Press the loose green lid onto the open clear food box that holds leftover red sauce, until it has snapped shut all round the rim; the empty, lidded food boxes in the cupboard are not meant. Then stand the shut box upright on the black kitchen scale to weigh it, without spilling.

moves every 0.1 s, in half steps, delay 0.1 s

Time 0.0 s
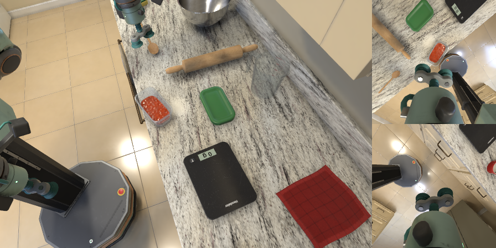C559 R417610279509599508597493477040e357535232 L461604381510599493441500419040e395523350

hold
L504506501500506498500
L514514500503516492500
L524524500506528487500
L535532497508540485500
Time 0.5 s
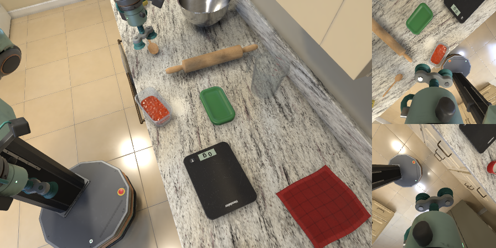C559 R417610279509599508597493477040e357535232 L464606381513599494434504425040e396524349

L539538498513546484500
L541542498513548482500
L541542498515548482500
L540542500517548482500e538536478
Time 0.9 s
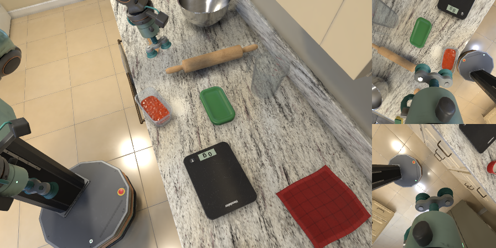C559 R417610279509599508597493477040e357535232 L472615381523597497414519453040e403529345

L540542500517548484500e540538478
L541544498518550487500
L541546498518550489500
L541546498520548489500
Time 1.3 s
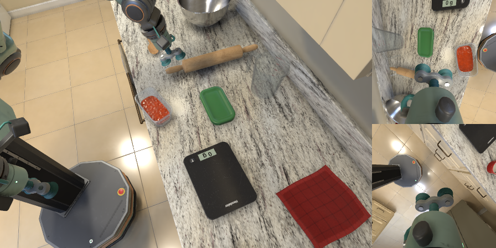C559 R417610279509599508597493477040e357535232 L481625380533594500406533491040e412537341

L538546500520548489500
L536548500522548491500
L538548500522548491500
L539548498521548493500e536552489
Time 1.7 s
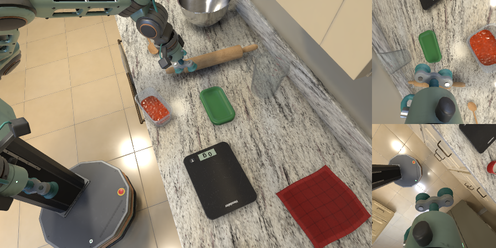C559 R417610279509599508597493477040e357535232 L490635380539592501412537531040e420546339

L539548498523548495500
L538548500523548495500
L536548500523548495500
L536550500523548495500
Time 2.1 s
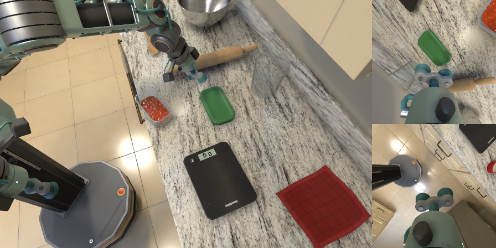C559 R417610279509599508597493477040e357535232 L499646380543590502432531566040e428557338

L535548499523548497500
L535548499522546499500
L530542501520538499500e521554495
L522532499516530498500
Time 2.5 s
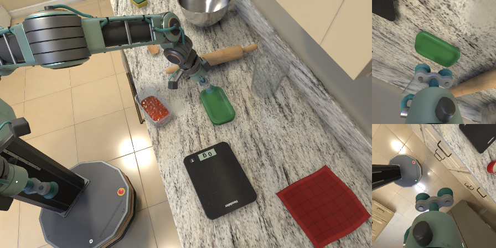C559 R417610279509599508597493477040e357535232 L507657380544590502460518590040e434569338

L512518498510520500500
hold
hold
hold
